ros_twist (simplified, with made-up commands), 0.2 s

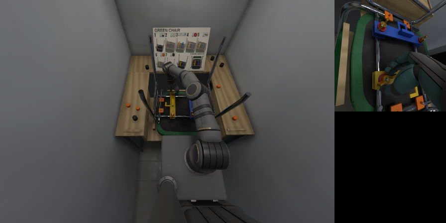R 560 110 121, 17 21 -96, -68 -68 -27, 29, tips 10 18 104, 20 59 105, 6 60 105. Base. Head 0 62. Camera 5 159 834, 47 0 -88, 0 -100 0

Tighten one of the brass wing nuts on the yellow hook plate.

twist: {linear: {x: 0.002, y: 0.003, z: -0.002}, angular: {x: 0.00, y: -0.01, z: 0.54}}
gripper: {position: 0.035}
thumb: {thumb_x: 0.006, thumb_y: -0.024, thumb_z: 0.002}
index: {index_x: 0.000, index_y: 0.015, index_z: 0.000}
middle: {middle_x: -0.008, middle_y: 0.026, middle_z: 0.003}
cmd_vel: {linear: {x: 0.000, y: 0.000}, angular: {z: 0.00}}
head: {pan: 0.00, tilt: 0.00}
